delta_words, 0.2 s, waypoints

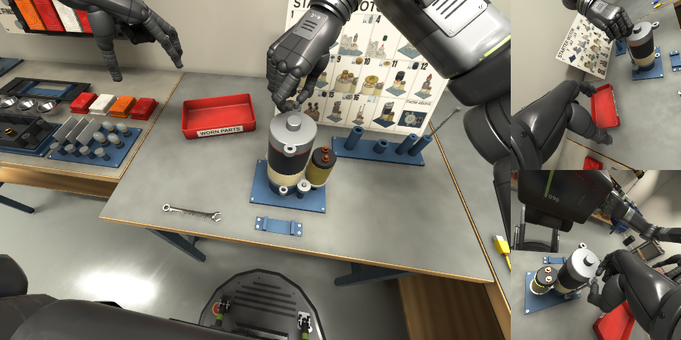R 61 245 290, -9 99 -9, -72 -13 -68, 7, tips 17 31 106, 18 63 108, 6 43 74, -10 41 65, -21 40 58. L -202 202 358, 1 100 0, -91 1 -42, 94, tips 15 8 124, 24 -101 125, 6 -102 125, -10 -41 66, -21 -39 59. Base. Camera 1266, -2 84 54, 100 2 0

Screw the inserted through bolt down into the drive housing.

R right 1 tipaway 0 open 1t500500500i500500500m500500500r500500500l500499501 L right 1 tipaway 0t500500500i500501500m500500500r500500500l500500500 B500500500
